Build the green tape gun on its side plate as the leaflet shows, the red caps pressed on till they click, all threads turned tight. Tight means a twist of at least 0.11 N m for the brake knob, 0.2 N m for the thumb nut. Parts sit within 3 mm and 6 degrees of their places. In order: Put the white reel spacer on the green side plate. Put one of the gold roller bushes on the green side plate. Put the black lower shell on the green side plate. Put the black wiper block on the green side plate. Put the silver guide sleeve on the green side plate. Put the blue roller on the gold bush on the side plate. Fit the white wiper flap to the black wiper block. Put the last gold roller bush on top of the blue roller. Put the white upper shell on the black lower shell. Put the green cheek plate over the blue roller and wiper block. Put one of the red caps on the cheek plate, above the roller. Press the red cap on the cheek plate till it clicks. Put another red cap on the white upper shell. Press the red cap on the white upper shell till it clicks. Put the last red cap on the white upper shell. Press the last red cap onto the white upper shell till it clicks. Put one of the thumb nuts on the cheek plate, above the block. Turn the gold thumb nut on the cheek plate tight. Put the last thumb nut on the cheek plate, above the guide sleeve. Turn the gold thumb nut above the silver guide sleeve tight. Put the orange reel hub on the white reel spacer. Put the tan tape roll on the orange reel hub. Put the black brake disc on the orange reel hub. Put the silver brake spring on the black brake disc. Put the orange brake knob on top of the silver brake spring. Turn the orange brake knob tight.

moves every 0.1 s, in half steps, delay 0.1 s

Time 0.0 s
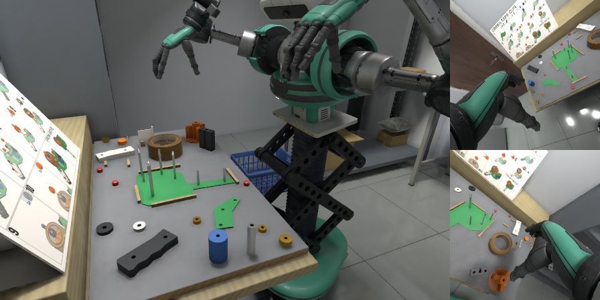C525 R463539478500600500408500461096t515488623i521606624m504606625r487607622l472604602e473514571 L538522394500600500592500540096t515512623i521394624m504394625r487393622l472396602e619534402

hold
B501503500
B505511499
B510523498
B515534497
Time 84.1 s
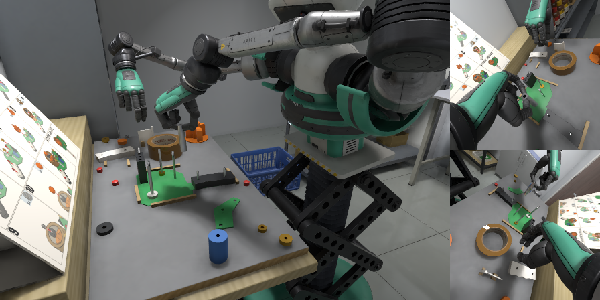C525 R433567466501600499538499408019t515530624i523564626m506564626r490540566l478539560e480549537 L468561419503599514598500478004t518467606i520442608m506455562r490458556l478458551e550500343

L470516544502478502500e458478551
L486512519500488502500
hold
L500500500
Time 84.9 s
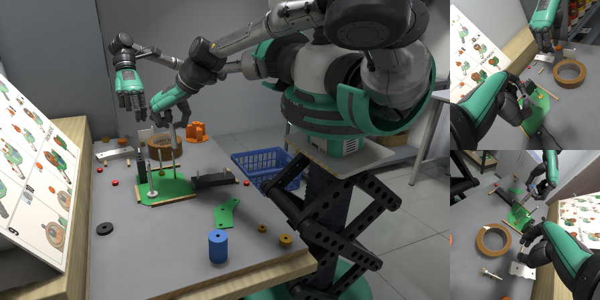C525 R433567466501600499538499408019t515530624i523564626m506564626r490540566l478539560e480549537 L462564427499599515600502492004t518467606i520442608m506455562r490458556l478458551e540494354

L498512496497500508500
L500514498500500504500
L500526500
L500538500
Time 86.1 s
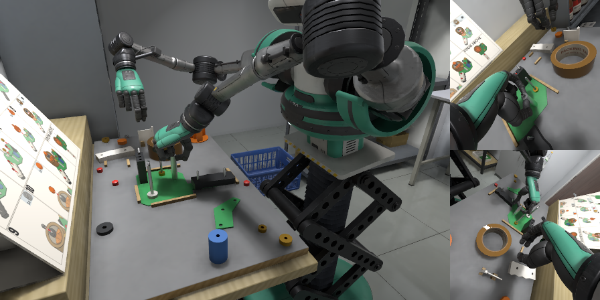C525 R433567466501600499538499408019t515530624i523564626m506564626r490540566l478539560e480549537 L461587426494599514599508492004t518467607i520442608m506455562r490458556l478458551e533503354

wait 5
L500498500
hold
hold
L500498500t500497499i500505498
L500496500t501500500i500501500
L500494500t500501500i500499500
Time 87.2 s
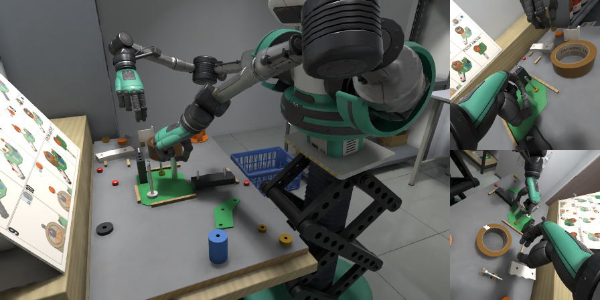C525 R433567466501600499538499408019t515530624i523564626m506564626r490540566l478539560e480549537 L461587426493599514599508492004t518467607i520442608m506455562r490458556l478458551e533504354

L500492500t500502500i500498500
L500480500t500502499i500498499
L500466500t500503500i500497500e512476505
L502462500t499507500i499493499m500501504r500500503l500501503
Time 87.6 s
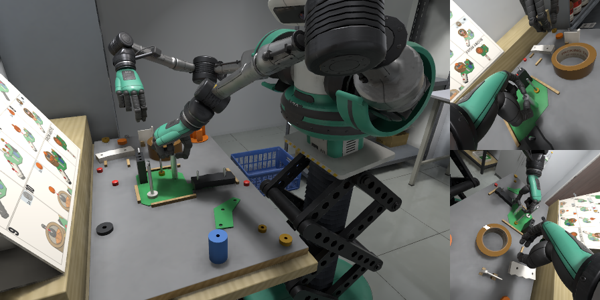C525 R433567466501600499538499408019t515530624i523564626m506564626r490540566l478539560e480549537 L461583425493599514599508492007t519470607i520440608m506455562r490458556l478458551e534503354

L502466502t499504500i498494500m500502507r500501504
L502480500t499501499m500501508r500503505l501502506
Lm500501507r500501506l500501503
Lm500500505l500500503
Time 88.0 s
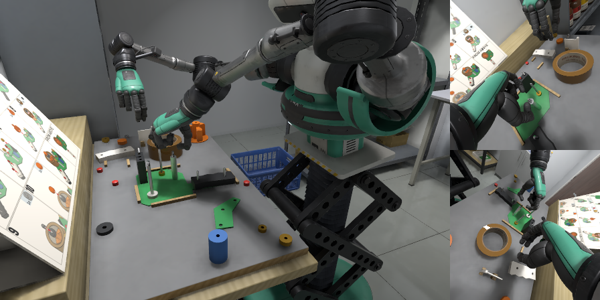C525 R433567466501600499538499408019t515530624i523564626m506564626r490540566l478539560e480549537 L461578426493599514599508492014t518474606i518434608m506457570r490460561l478460555e536498354

Lr500499503l500500502
L500500500r500500501
Lt500502504i499496506m500500505
Lt500512514i500484515m499498521
Lt500526518i501470516m498477542r500500501l501501501
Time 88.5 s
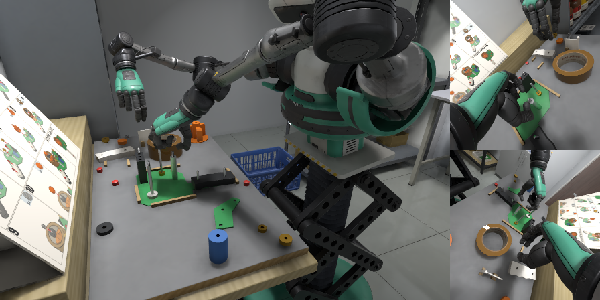C525 R433567466501600499538499408019t515530624i523564626m506564626r490540566l478539560e480549537 L461578426494599514599508492015t518474608i517431612m506457576r490460565l478460558e536499354

Lt499533513i506467509m500445545
Lt499526504i505480502m501446530
Lt498514499i505493500m502463510r500500501l500500501
Lt498507498i502497499m501481500
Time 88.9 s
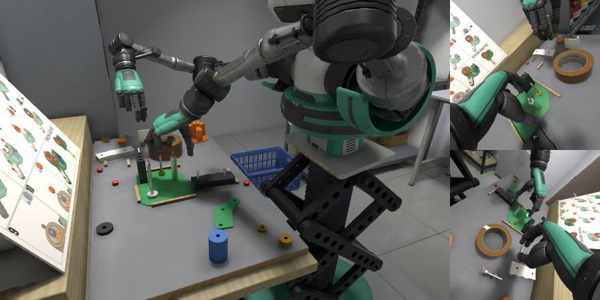C525 R433567466501600499538499408019t515530624i523564626m506564626r490540566l478539560e480549537 L461578426494599514599508492086t517506625i522397625m505412625r490460565l479461559e536499354

hold
hold
L505474490t500490502i500507501m500507500
L512452475498502500500t500484502i500513501m500513500
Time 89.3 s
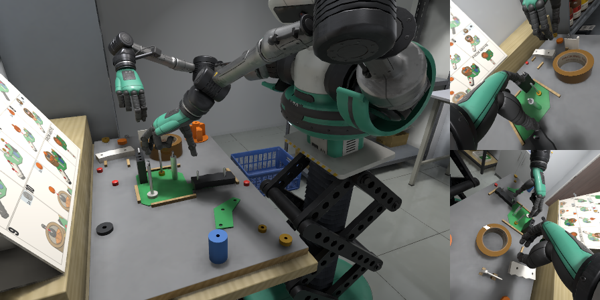C525 R433567466501600499538499408019t515530624i523564626m506564626r490540566l478539560e480549537 L461578425494599514599507492096t515512623i523394624m506394625r490460566l479461560e538498354

L525456448496504500500t500483501i500515501m500512500e557480467
L537478423494506497500t500488500i500512500m500512500e570494452
L542492409494506497500t500491500i500510500m500512500e576522436
L542498405494506497500i500504500m500505500r500500499e580544431
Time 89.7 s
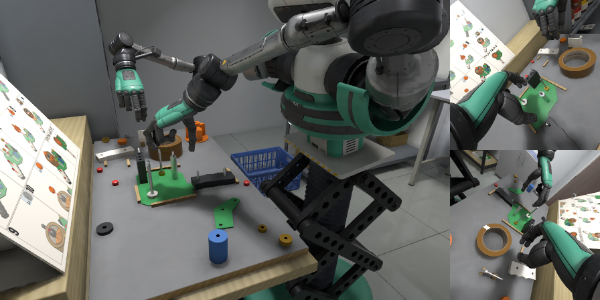C525 R433567466501600499538499408019t515530624i523564626m506564626r490540566l478539560e480549537 L466570415494599512599507490071t515495624i523410625m506408625r490460566l479461560e547496347

L542500405494506497500r499500500e582556435
L544500407492508497500t500501500i500501500m500501500r499500500e585562443
L544498407492508497500t500495500i500503500m500504500r500500499l500500499e586564453
L542500405492506497500t500490499i500506500m500507499r501500497l501500497e585568463
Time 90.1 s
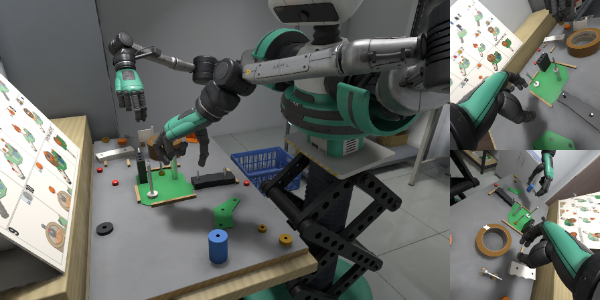C525 R433567465501600499538499408019t515530624i523564626m506564626r490540566l478539560e480549537 L476570392496600507599505484060t515490625i523415625m506414625r489460566l478461560e570510331

L542498405492506497500t500501500i500501500m500501500r501500500l501500500e584560475
L542500405492508497500t500503500m500500501r500500501e582556485
L542500407492508497500m500498501l500500502e577552493
L540508411494506497500e568550498
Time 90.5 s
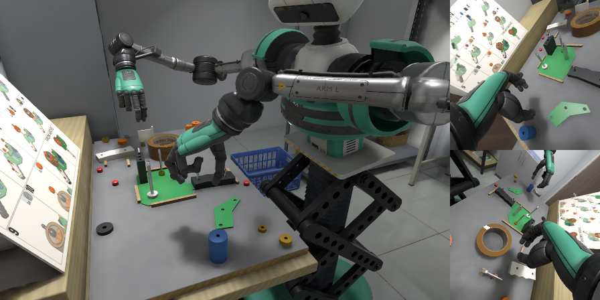C525 R433567466501600499538499408019t515530624i523564626m506564626r490540566l478539560e480549537 L485570372498600502598503479056t515488625i523417625m506417625r490460566l479461559e588523327

L533526424494504497500e554546501
L527544440494504497500
L515556463
L506552482
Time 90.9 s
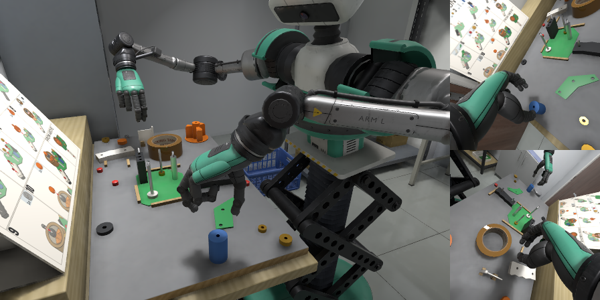C525 R433567466501600499538499407019t515530624i523564626m506564626r490540566l478539560e480549537 L492575358499600499597501475057t515489625i523417625m506417626r490460566l479461560e596530328

L503532494
L502510500
hold
hold
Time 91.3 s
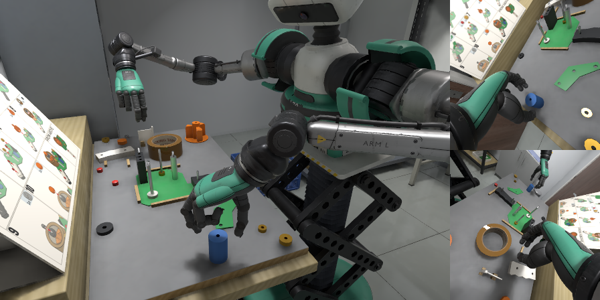C525 R433567466501600499538499408019t515530624i523564626m506564626r490540566l478539560e480549537 L493582356499600498597500475057t515489625i523417625m506417626r490460566l479461560e598532328

L500512500t500497500i500503500m500503500
L500526500t500491500i500508500m500509500
L500528500t500488500i500512500m500512500
L500522500t500489500i500512500m500513500
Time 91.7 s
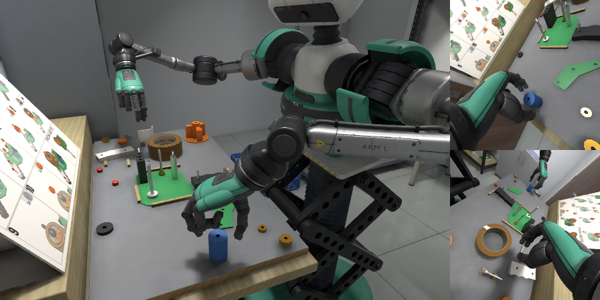C525 R433567466501600499538499408019t515530624i523564626m506564626r490540566l478539560e480549537 L493586356499600498597500475047t515484625i523422625m506422626r490460566l479461560e597533328

L500512500t500500499i500501500m500501500
L500504500t500495499i500502500m500503499r500500499l500500499
Lt500499500i500502500m500503500r500500501l501500500
Lt500497500i500505500m500505500r500500501l501500500
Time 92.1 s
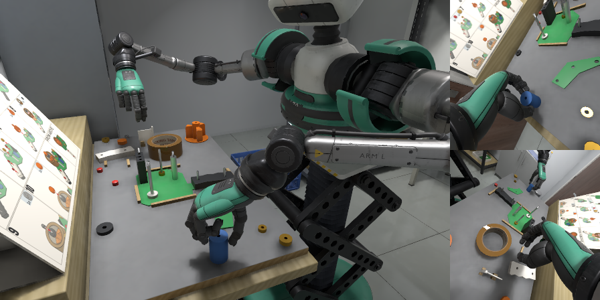C525 R433567466501600499538499408019t515530624i523564626m506564626r490540566l478539560e480549537 L492588356499600498597500475035t515478624i523428625m506428626r490460566l479461560e597533328

Lt500497500i500504500
Lt500496499i500502499m500502499r500500499
Lt501489498i500504499m500504498r500500497l500500498
L502494500t501483496i499507498m500507497l500500497
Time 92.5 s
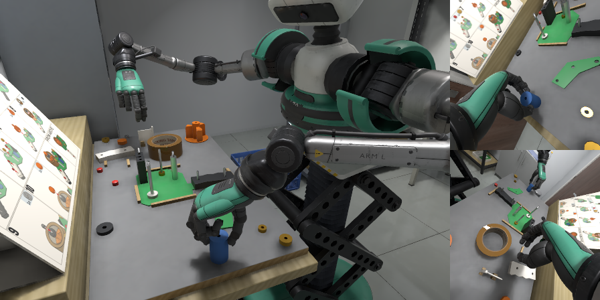C525 R433567466501600499538499408019t515530624i523564626m506564626r490540566l478539560e480549537 L492588356499600498597500475028t515475624i524432625m506432625r490460566l479461559e597533328

L500470502r500500497
L500442502t501484496i499508498m499509497r500500497l501500497
L495416510500504502500r500500497
L490406521502508500500r500500497l501499498
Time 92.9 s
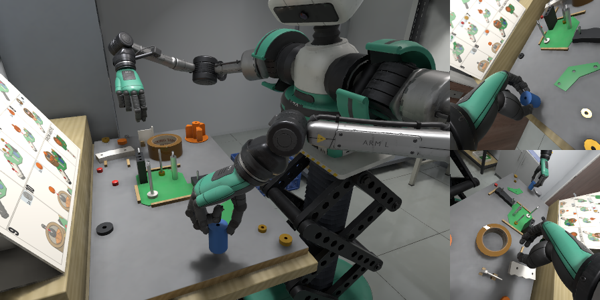C525 R433567465501600499538499408019t515530624i523564626m506564626r490540566l478539560e480549537 L493580356499600498597501475027t515474624i524432625m506432625r490460562l479461556e598532328

L476414542500514500500m500509497r500500497l500500498
L464434565500522500500
L455462582500528500500r500499497l500500498
L452484592500530500500
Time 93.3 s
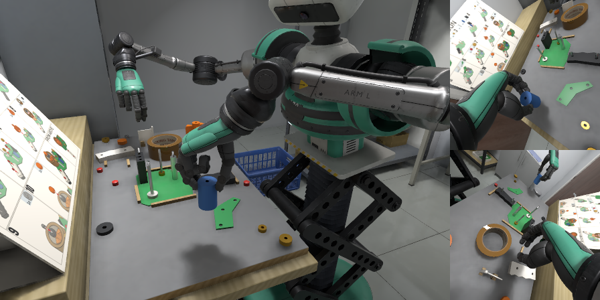C525 R433567466501600499538499408019t515530624i523564626m506564626r490540566l478539560e480549537 L487564367498600498593501463026t515474624i524433625m506433625r490460559l479461554e590525327

L450494596500530500500
L450498596502530500500r499499499l500499499
L450500596502532500500e408468524
L450500594502532502500e405472534
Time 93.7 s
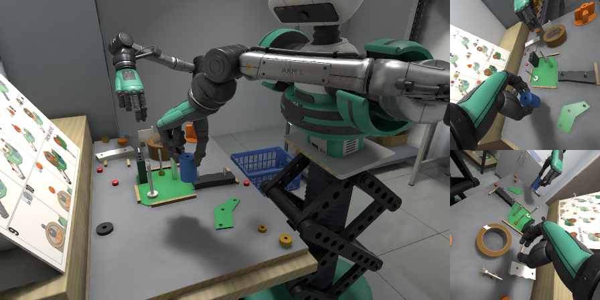C525 R433567466501600499538499408019t515530624i523564626m506564626r490540566l478539560e480549537 L476563388499600499582500443026t515474624i524433625m506433625r490459557l479460552e570516329

L450498594500532502500r500499499l500499499e408478538
L448500594500530502500
L448498594502530502500
L450500594502530500500
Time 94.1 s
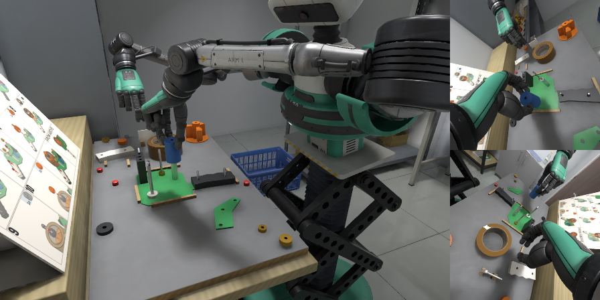C525 R433567466501600499538499408019t515530624i523564626m506564626r490540566l478539560e480549537 L463562411499600499564500423026t515474624i524433625m506433625r490458556l478459551e545512340

L450500594500532502500e414508563
L452502590500530502500e422506568
L462508573502524502500
L474518550502516502500
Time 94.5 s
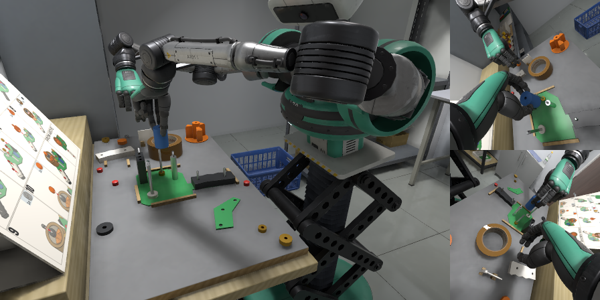C525 R433567466501600499538499408019t515530624i523564626m506564626r490540566l478539560e480549537 L454563430499600499546500411026t515474624i524433625m506433625r490458556l478459551e528514354

L486512523
hold
L500500498500500500500
hold
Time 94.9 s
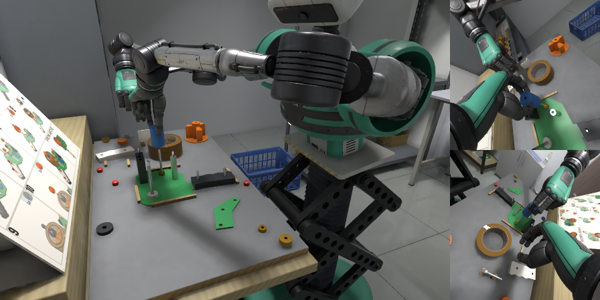C525 R433567465501600499538499408019t515530624i523564626m506564626r490540566l478539560e480549537 L452565432498600499543500410026t515474624i524433625m506433625r490458556l478459551e525516357

hold
L500508500
L500516498498500500500
L502516498
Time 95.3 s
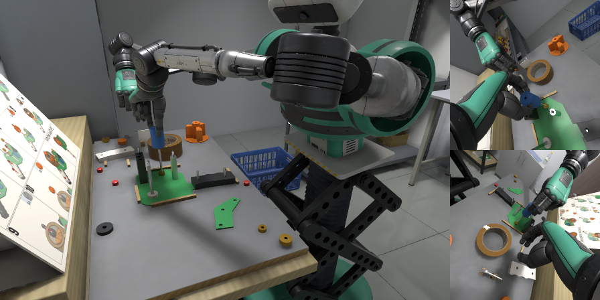C525 R433567466501600499538499408019t515530624i523564626m506564626r490540566l478539560e480549537 L452566433499600499543500410026t515474624i524433625m506433625r490458556l478459551e525516357

L502514500
L500516500
L500524500
L500536500e498508500
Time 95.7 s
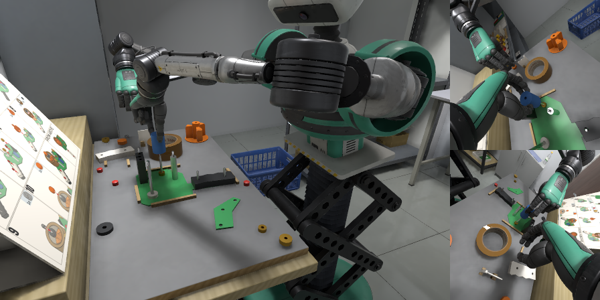C525 R433567466501600499538499408019t515530624i523564626m506564626r490540566l478539560e480549537 L452570432499600498543499410026t515474624i524433625m506433625r490458556l478459551e525517357

L500550500
L500554500
L502552500
L500540500
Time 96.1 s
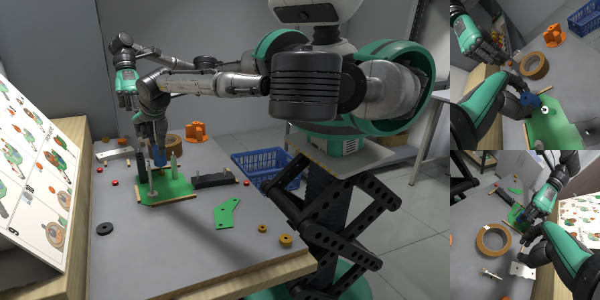C525 R433567466501600499538499408019t515530624i523564626m506564626r490540566l478539560e480549537 L452581432499600498543499410026t515474624i524433625m506433625r490458556l478459551e524521356

L500526500
L500514500
hold
hold
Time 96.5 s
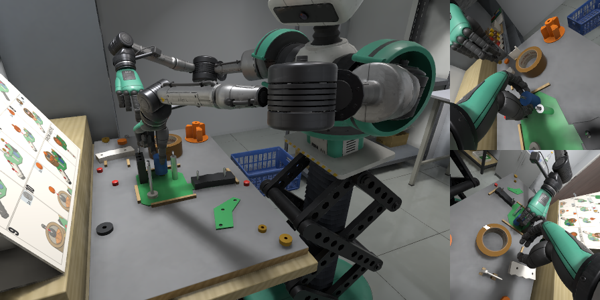C525 R433567466501600499538499408019t515530624i523564626m506564626r490540566l478539560e480549537 L452586432499600498543499410026t515474624i524433625m506433625r490458556l478459551e523524356

Lt501487497i499505499m500506498r500499500
L500498500t500496499i500502499m500502499
L500496500t500501500i500499500m500499500r500501500
L500492500t500501500i500499500m500499500r500501500
L502482500t500502500i500498500m500498500
L502474500t500502500i500497500m500498500e504482500
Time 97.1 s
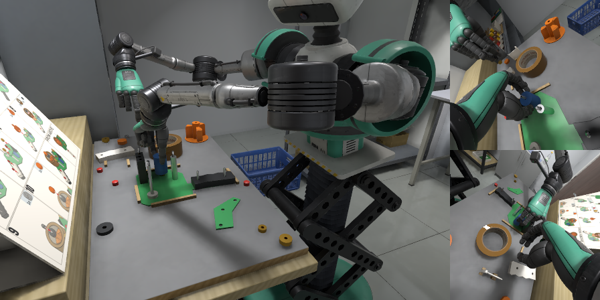C525 R433567466501600499538499408019t515530624i523564626m506564626r490540566l478539560e480549537 L452585432499600498543499410030t515476624i524432625m506431625r490458556l478459551e523524356

L502472500t500506500i500494500m500494500r500500501l500501501
L500478500t500505500r500502503l501502503
L500488500r500501506l500502505
hold
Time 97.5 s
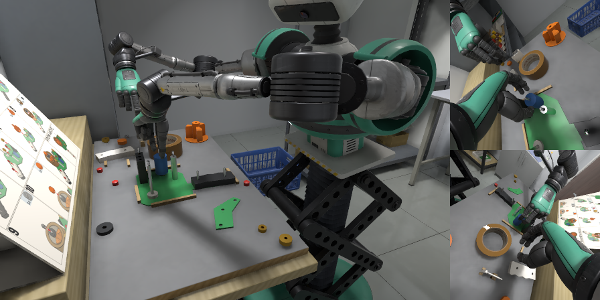C525 R433567466501600499538499408019t515530624i523564626m506564626r490540566l478539560e480549537 L452580432498600498543499410041t515481624i524426625m506425625r490459558l478460553e524521356

Lr500500503l500500502
Lr500500502l500499503
Lr500500502l501500502
Lt500503501i499495502m500504498r500500502
Lt500512502i497485502m499517488r500500502
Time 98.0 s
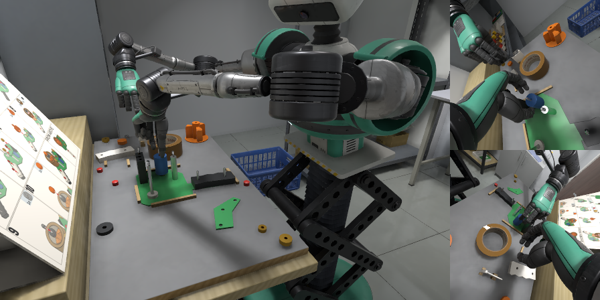C525 R433567466501600499538499408019t515530624i523564626m506564626r490540566l478539560e480549537 L452579432499600498543499410043t515482624i524424626m506425625r490460564l479461558e524521356

Lt500523500i494477500m499530468r500500502l500501501
Lt500526498i493477497m500526458
Lt500519497i494483497m501514463l500500501
Lm501503484
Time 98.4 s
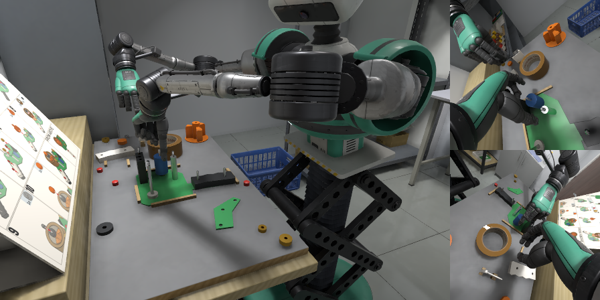C525 R433567466501600499538499408019t515530624i523564626m506564626r490540566l478539560e480549537 L452580432499600498543499410067t515509624i517398625m506456583r490460566l478461559e524521356

Lm501501494
Lm500500497l500500501
Lm500500496
Lt501498501i500502501
